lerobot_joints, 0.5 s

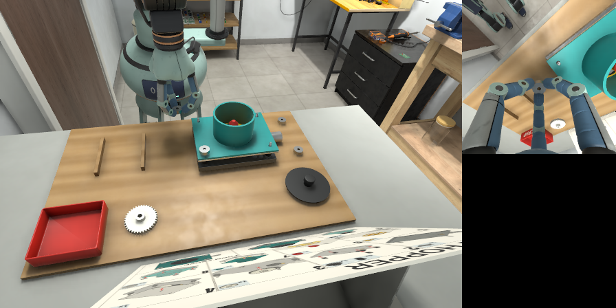R joints -9 12 120 -2 39 -15, 386 60 102, 0 0 -100, 91 41 1, 18, tips 0 -17 146, 15 8 146, -14 8 146. Torso joints 273. Base. Camera 915 94 470, -69 14 -71, 15 99 5
{"j1.pos": -8.6, "j2.pos": 12.4, "j3.pos": 120.0, "j4.pos": -1.6, "j5.pos": 39.3, "j6.pos": -14.6, "grip.pos": 12, "thumb_x.pos": 0.0, "thumb_y.pos": -17.3, "thumb_z.pos": 145.8, "index_x.pos": 14.5, "index_y.pos": 8.2, "index_z.pos": 146.4, "middle_x.pos": -14.5, "middle_y.pos": 7.9, "middle_z.pos": 146.4, "t1.pos": 272.6, "forward.pos": 0.0, "left.pos": 0.0, "turn_left.pos": 0.0}

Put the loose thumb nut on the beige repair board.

{"j1.pos": -4.7, "j2.pos": 18.2, "j3.pos": 121.7, "j4.pos": -0.9, "j5.pos": 31.8, "j6.pos": 36.0, "grip.pos": 2, "thumb_x.pos": 0.0, "thumb_y.pos": -7.9, "thumb_z.pos": 141.3, "index_x.pos": 0.6, "index_y.pos": 0.9, "index_z.pos": 138.6, "middle_x.pos": -1.0, "middle_y.pos": 0.7, "middle_z.pos": 138.9, "t1.pos": 272.6, "forward.pos": -0.1, "left.pos": 0.0, "turn_left.pos": 0.0}
